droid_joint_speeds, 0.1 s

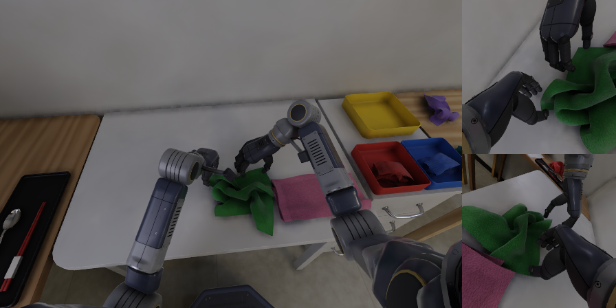R joints 26 39 -36 75 62 -99 -75, 486 -119 791, -1 3 -100, -9 100 3, 52, tips 15 14 124, 21 80 126, 4 81 125, -13 81 122, -28 83 109. L joints -22 17 -3 100 -2 -79 5, 487 19 791, 2 -1 -100, -94 34 -2, 44, tips 15 -18 124, 21 -76 125, 4 -77 125, -12 -77 121, -27 -79 109. Torso joints 516. Base. Head -6 52. Camera 109 -8 1370, 62 -6 -78, -10 -100 0

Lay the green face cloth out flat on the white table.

[0.01, -0.06, -0.02, -0.08, -0.04, 0.07, -0.11, 0.46, 0.000, 0.000, 0.000, 0.000, 0.000, 0.000, 0.000, 0.000, 0.000, 0.000, 0.000, 0.000, 0.000, 0.000, 0.000, 0.00, -0.08, 0.00, -0.07, 0.00, 0.15, 0.01, 0.54, 0.000, 0.000, 0.000, 0.000, 0.000, 0.000, 0.000, 0.000, 0.000, 0.000, 0.000, 0.000, 0.000, 0.000, 0.000, 0.000, 0.000, 0.000, 0.00, 0.00, 0.00]
